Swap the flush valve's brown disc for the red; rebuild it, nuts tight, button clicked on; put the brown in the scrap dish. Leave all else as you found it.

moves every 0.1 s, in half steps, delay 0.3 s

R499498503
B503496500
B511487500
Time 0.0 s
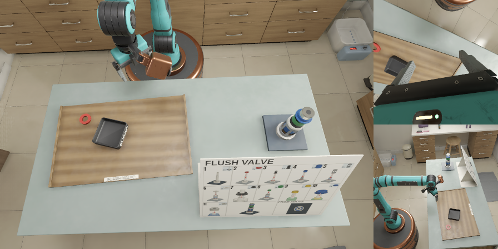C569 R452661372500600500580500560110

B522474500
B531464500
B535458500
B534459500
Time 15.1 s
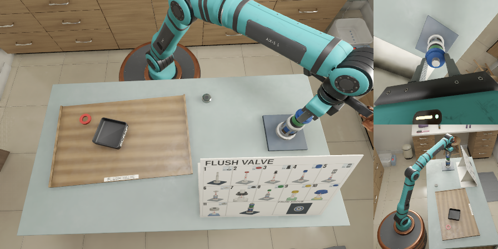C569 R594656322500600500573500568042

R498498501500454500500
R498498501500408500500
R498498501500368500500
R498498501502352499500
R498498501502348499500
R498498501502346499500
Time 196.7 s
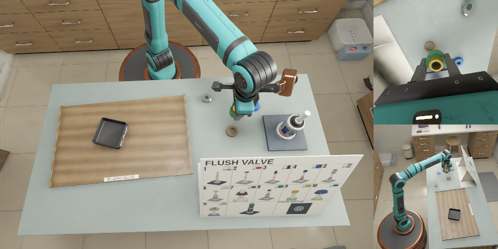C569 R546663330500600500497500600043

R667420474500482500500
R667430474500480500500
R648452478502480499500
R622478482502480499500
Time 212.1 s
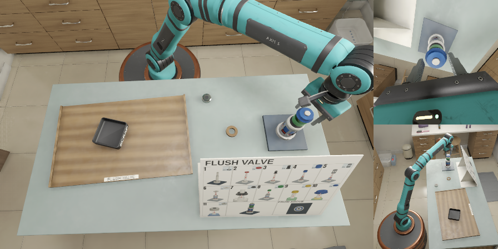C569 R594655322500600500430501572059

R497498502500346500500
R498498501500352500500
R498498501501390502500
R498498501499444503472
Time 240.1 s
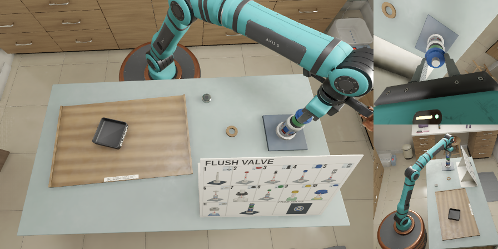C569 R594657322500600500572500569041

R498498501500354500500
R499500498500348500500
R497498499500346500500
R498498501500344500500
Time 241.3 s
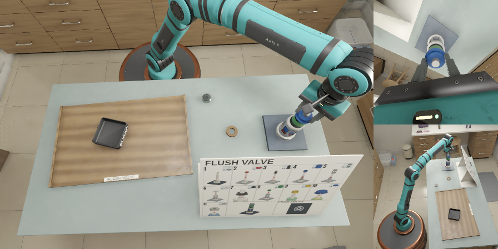C569 R594657322500600500438500578042

R498496501499568498500
hold
hold
hold
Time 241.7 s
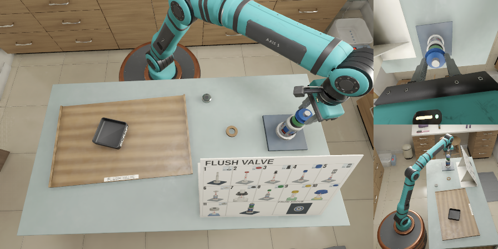C569 R594657322500600500494500600042

hold
R497496499500504500520
hold
R498498501500504500500
R498498501
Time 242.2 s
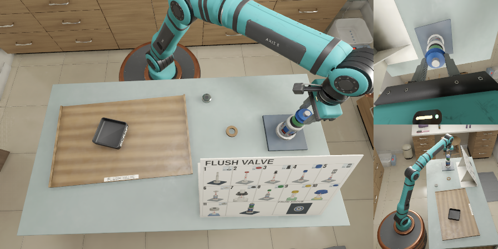C569 R594657322500600500497500600042

R498494501
R498472501
R498450501
R494432506500502500500
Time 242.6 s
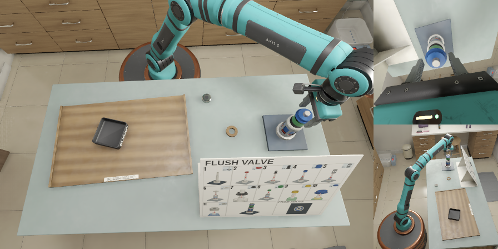C569 R594657322500600500499500600062

R482430513500504500500
R446452530500508500500
R406482550500512500500
R371512569500516500500
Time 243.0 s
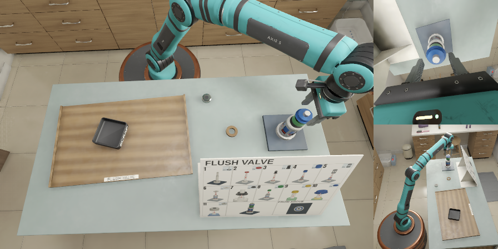C569 R594650322500600500499500600062

R351532578500516500500
R346548581500516500500
R344558582500514500500
R346566581500514500500
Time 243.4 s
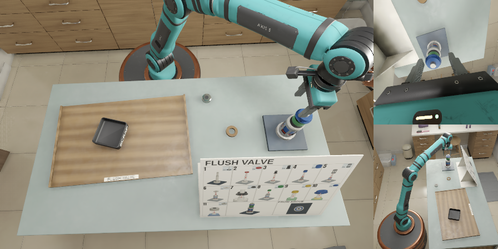C569 R580647329500600500506500600062

R346570581500514500500
R349576579500514500500
R351580578500514500500
R357588577500512500500
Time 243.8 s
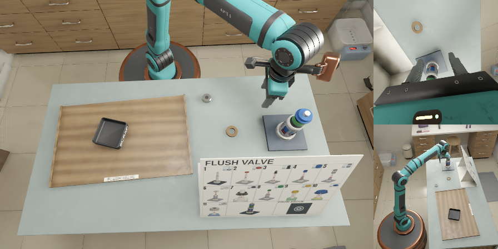C569 R557657342500600500513500599062

R362598574500512500500
R377610567500514500500
R394618557501514502500
R426608540
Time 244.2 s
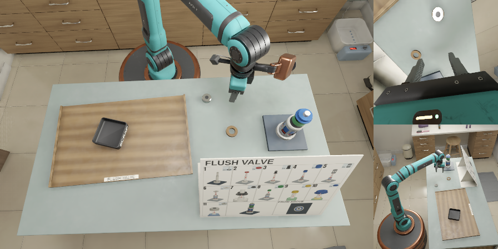C569 R534669353501600500520500598062

R458588523499506503500
R481554511
R494528506
hold
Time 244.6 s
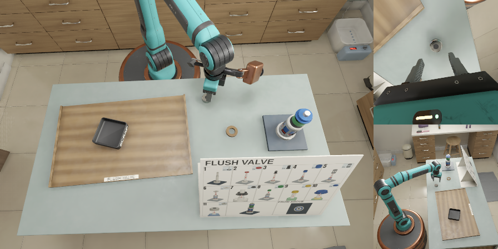C569 R519687361500600500527500596062

hold
hold
hold
hold
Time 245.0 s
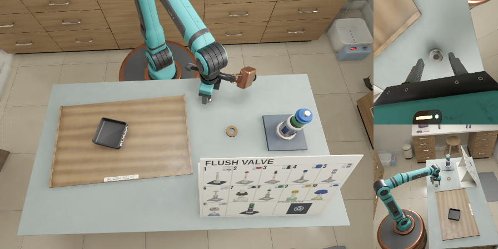C569 R517692362500600500528500596062

R500512500
R500526500
R498536501
R499534503
R499524503
hold
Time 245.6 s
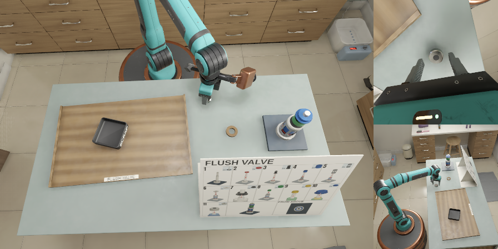C569 R517695362500600500528500596062

hold
R498500501499500498466
hold
hold
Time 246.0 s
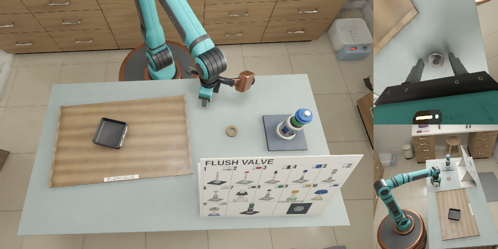C569 R517699362500600500528500596062

R499498503500500500500
hold
hold
hold
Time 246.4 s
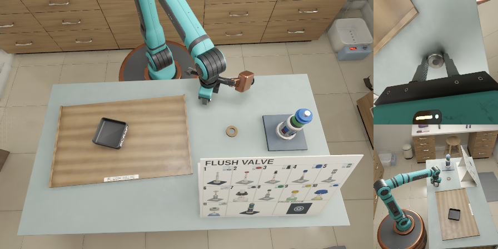C569 R517699362500600500528500596039

hold
R500474500
R503448498
R525410487500496500500
R548384476500492500500
R578372460500490500500
R600374449500490500500
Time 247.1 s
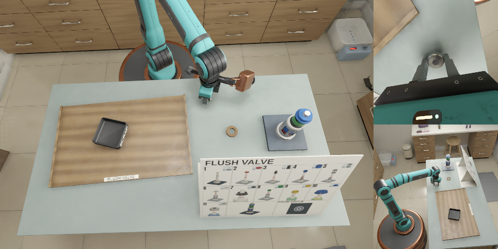C569 R518695362500600500528500596039

R615382440500490500500
R627392435502488499500
R632400432502488499500
R635406430500488500500
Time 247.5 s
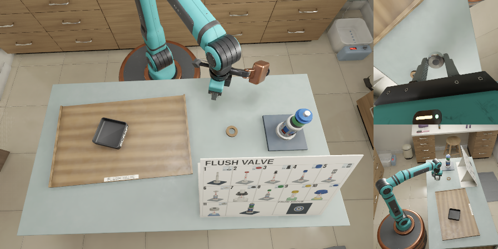C569 R529676356500600499523501597039

R639412428500488500500
R642416426500488500500
R645422427499488498500
R647426426499488498500
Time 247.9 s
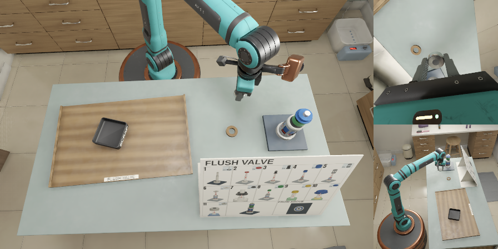C569 R549661345500600500517500599039

R648434424499488498500
R646444424500486500500
R627466432500486500500
R602490448500488500500
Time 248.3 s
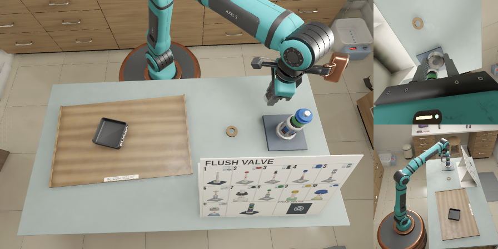C569 R571649334500600500510500599039

R565514468500492500500
R532528483
R510528494
hold
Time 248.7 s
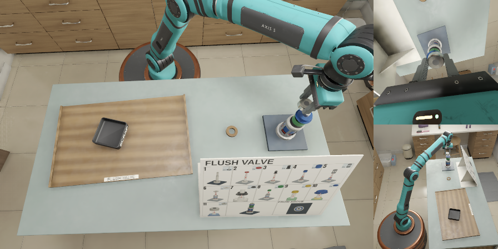C569 R591644324500600500503500600039

hold
hold
hold
hold
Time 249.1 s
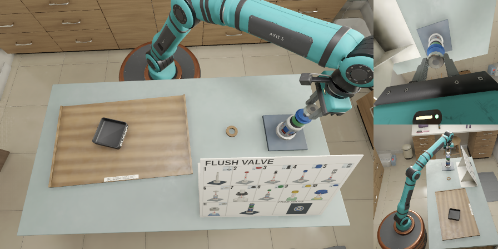C569 R594648322500600500502500600039

hold
R498500501
R499504503
R499510503
R498512501
R497516502
R497518502
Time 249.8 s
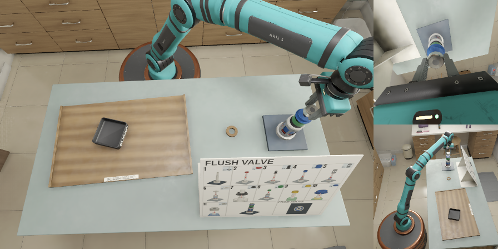C569 R594649322500600500502500600039

R497520502
R498520501
R498522501
R498516501
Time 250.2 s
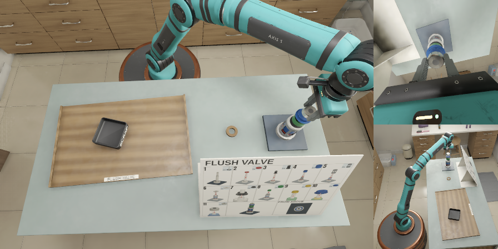C569 R594651322500600500502500600039

R500514500
hold
hold
hold
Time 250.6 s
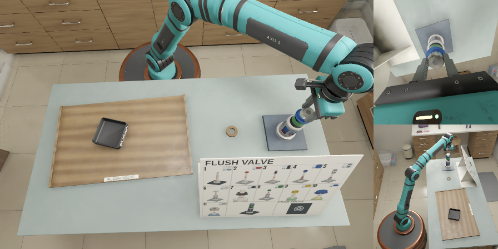C569 R593653322500600499502501600039

R500508500
R500502500
R500496500
R500492500
R500490500
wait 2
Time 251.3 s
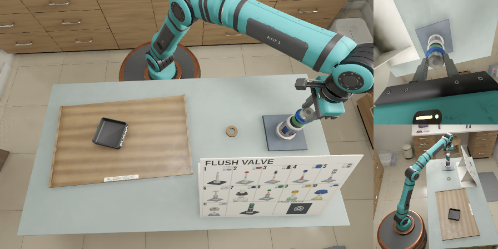C569 R593653322499600500502500600039

hold
R500494500
R500498500
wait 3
R500498500499500498525
hold
hold
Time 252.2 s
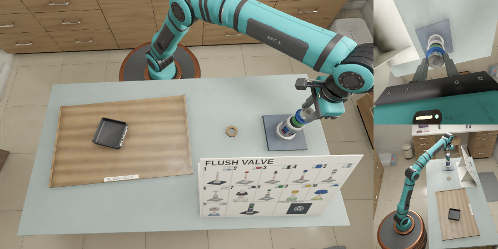C569 R593653322499600500502500600039

hold
R497492502
R498474501
R497454502
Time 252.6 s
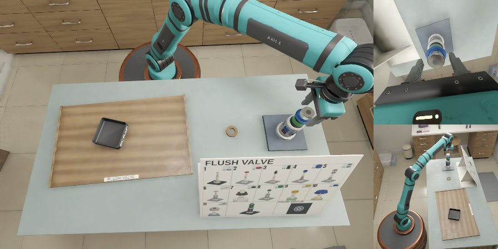C569 R594653322500600499502501600064

R480442502500510500500
R457448503502522499500
R413474503502538499500
R375504505500550500500
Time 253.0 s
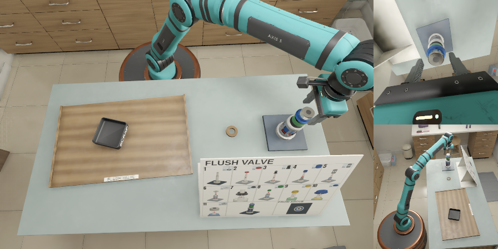C569 R593649322500600499503501600064

R348538508500554500500
R341562507500554500500
R344584508500552500500
R353600507500550500500
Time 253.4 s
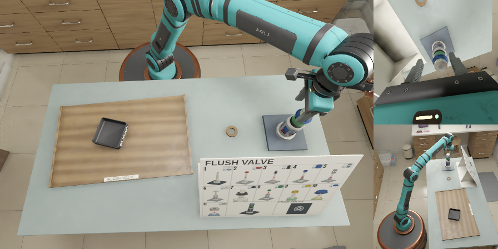C569 R578647323500600500525500597064

R367616508498546501500
R383630508498542501500
R407644505498536501500
R430646505498530501500
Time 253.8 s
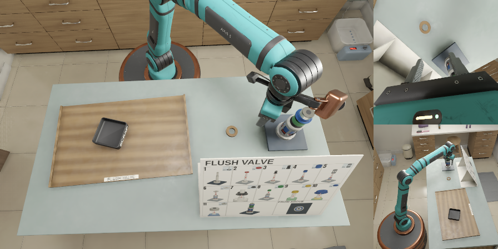C569 R555662323501600500551499586064

R458626504500520500500
R477594505498512501500
R490556503
hold
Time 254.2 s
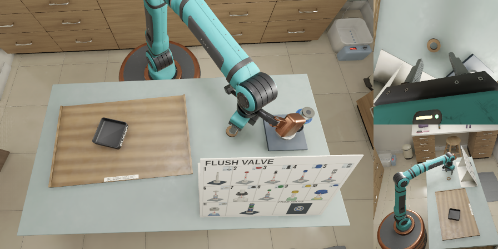C569 R543684324500600500565500576064

hold
R499502503500500500500
hold
hold
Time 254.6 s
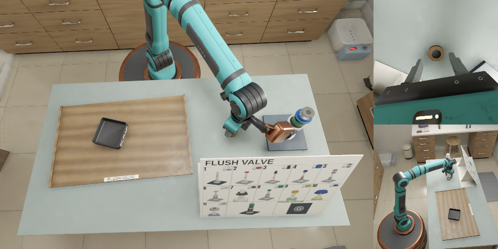C569 R542691324500600500567500574064

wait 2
R500496500
R500500500
R500516500
R499534503
R499542503
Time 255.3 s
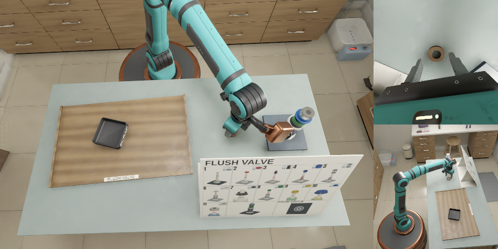C569 R542691324500600500567500574064

R499540503
R498526501
R499514503
hold
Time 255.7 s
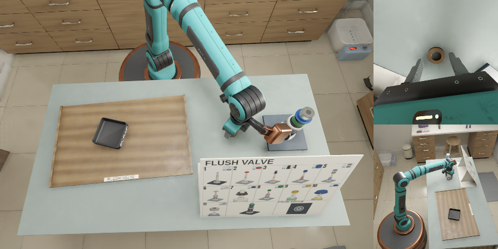C569 R542696324500600500567500574064

hold
hold
R498498501500500500471
hold
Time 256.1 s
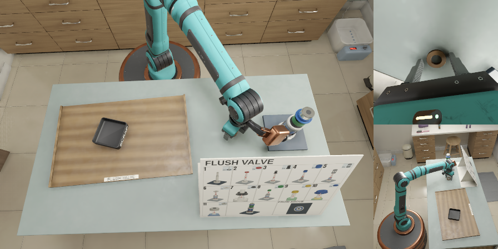C569 R542699324500600500567500574064

hold
hold
hold
hold
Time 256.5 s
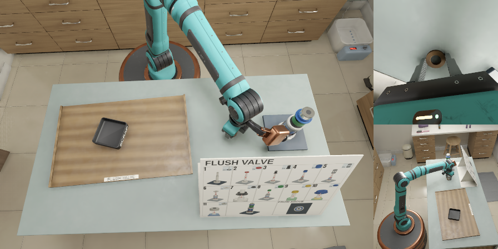C569 R542699324500600500567500574046

R498478501
R491458501
R456440501
R414432501
R369436500
R341444500
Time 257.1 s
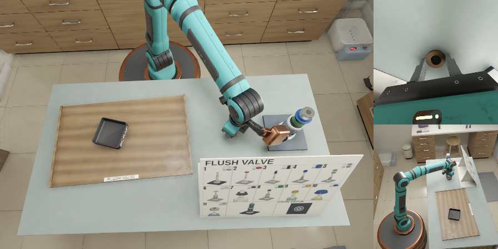C569 R541696324500600500567500574046

R327454499
R320464499
R317468498
R315472499501504502500
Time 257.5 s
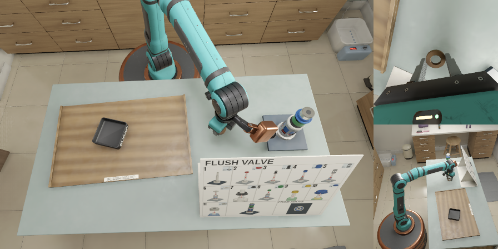C569 R522687323501600500567500574046

R313476500
R313478500499506503500
R312482499499508503500
R312484499499510503500
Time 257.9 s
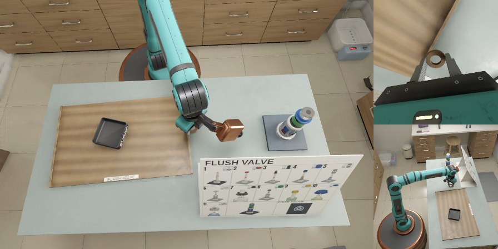C569 R495682323501600500567499574046

R312486499499510503500
R313490500499510503500
R313494500499512503500
R313500500501514502500
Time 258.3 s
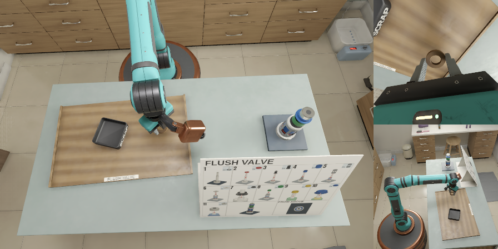C569 R466679322501600500570499571046

R322508500501514502500
R341518500501514502500
R386530501499512503500
R434536503
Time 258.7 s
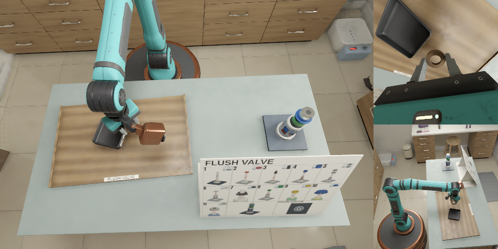C569 R438679322501600500575499567046

R471530501
hold
hold
hold
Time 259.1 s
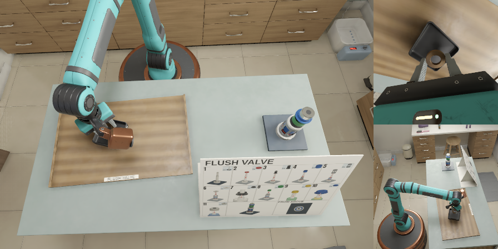C569 R421683321501600500579500562046

hold
hold
hold
R502498503
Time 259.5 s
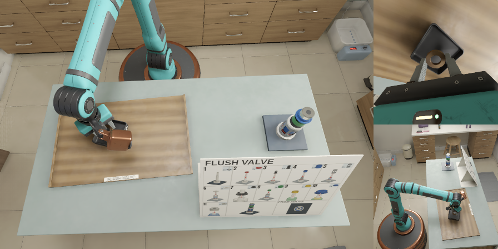C569 R420685321500600500579500562046

R503498505
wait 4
R501512506
R502528508
R502548508
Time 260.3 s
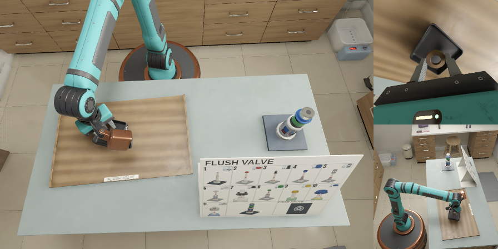C569 R420685322500600500579500562046

R503556505
R502550503
R502536503
hold
